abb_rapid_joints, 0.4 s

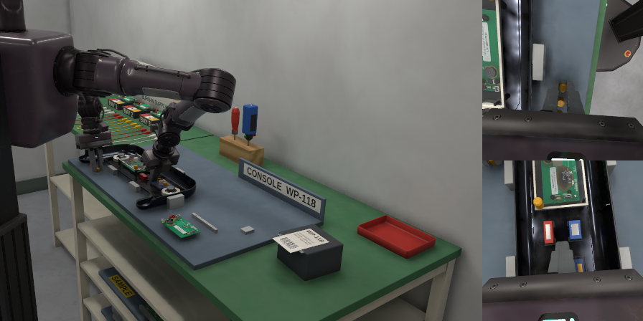R joints 71 86 -105 127 -32 -9 64, 375 -225 34, 31 41 -86, 81 -59 0, 0. L joints 91 17 -114 100 -58 6 46, 387 -10 30, -12 -17 -98, -80 59 0, 12. Torso joints 772. Base. Camera -1026 -920 664, 90 26 -34, 29 -96 4
T_ROB_R: MoveAbsJ [71.3,85.9,-105.4,127.1,-32.4,-9.4,64.4], vmax, fine, tool0;
T_ROB_R: g_MoveTo 0.0;
T_ROB_L: MoveAbsJ [91.4,16.8,-113.8,99.8,-58.2,5.7,46.1], vmax, fine, tool0;
T_ROB_L: g_MoveTo 11.9;
Set_torso [772.4];
Set_base [0.0,0.0,0.0];

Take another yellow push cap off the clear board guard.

T_ROB_R: MoveAbsJ [70.7,84.6,-106.1,125.8,-32.0,-9.8,64.4], vmax, fine, tool0;
T_ROB_L: MoveAbsJ [91.5,16.7,-113.8,99.6,-58.2,5.9,46.0], vmax, fine, tool0;
T_ROB_L: g_MoveTo 23.8;
Set_torso [771.4];
